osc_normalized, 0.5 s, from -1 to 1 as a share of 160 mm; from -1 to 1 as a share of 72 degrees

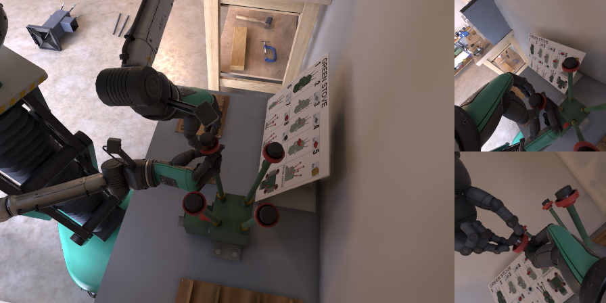R 454 223 343, 29 96 -2, 95 -28 17, 0, tips 16 46 122, 25 53 126, 5 42 119, -10 43 56, -22 42 51. L 435 209 402, 18 -8 -98, 8 -99 9, 31, tips 15 -23 124, 24 -70 126, 7 -70 125, -10 -40 66, -21 -39 60. Base. Camera 633 -29 883, -26 42 -87, 84 55 2

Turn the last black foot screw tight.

[0.000, 0.000, 0.000, 0.000, 0.000, 0.000, 1.00, 0.000, 0.000, 0.000, 0.000, 0.000, 0.000, 0.000, 0.000, 0.000, 0.000, 0.000, 0.000, 0.000, 0.000, 0.000, 0.025, 0.001, 0.002, 0.045, -0.018, -0.231, 0.84, 0.007, -0.116, -0.024, -0.009, 0.084, -0.016, -0.006, 0.067, -0.009, 0.000, 0.000, 0.000, -0.002, 0.000, -0.007, 0.000, 0.000, 0.000]
